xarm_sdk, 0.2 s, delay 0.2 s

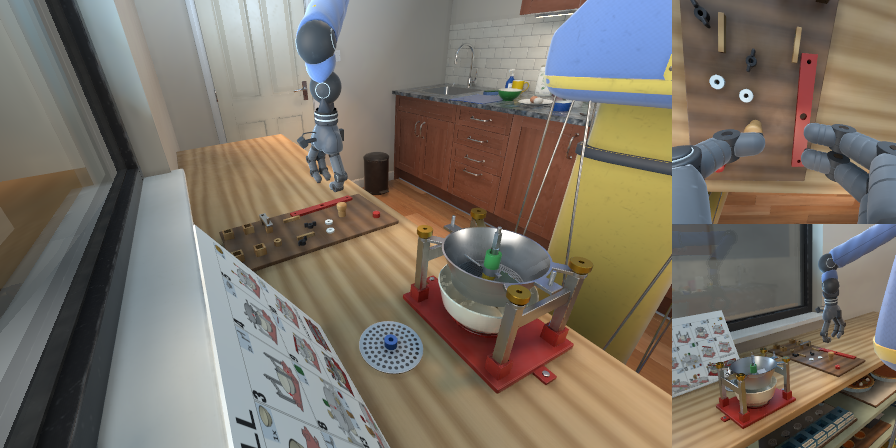R 605 -487 104, -1 -11 -99, -4 -99 11, 38, tips 0 -31 159, 15 30 160, -15 30 160. Base. Camera 1030 261 455, -44 -75 -49, -84 54 -6
arm.set_servo_cartesian([604.9, -487.1, 103.9, 173.5, 0.2, -2.4])
arm.set_gripper_position(215)
arm.move_thumb(0.0, -31.3, 158.9)
arm.move_index(15.2, 29.5, 159.8)
arm.move_middle(-15.2, 29.7, 160.0)
base.move(0.0, 0.0, 0.0)

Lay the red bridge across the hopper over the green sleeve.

arm.set_servo_cartesian([604.6, -530.7, 71.9, 173.2, 0.0, -2.4])
arm.set_gripper_position(214)
arm.move_thumb(0.0, -31.1, 158.9)
arm.move_index(15.2, 29.6, 159.6)
arm.move_middle(-15.2, 29.6, 159.5)
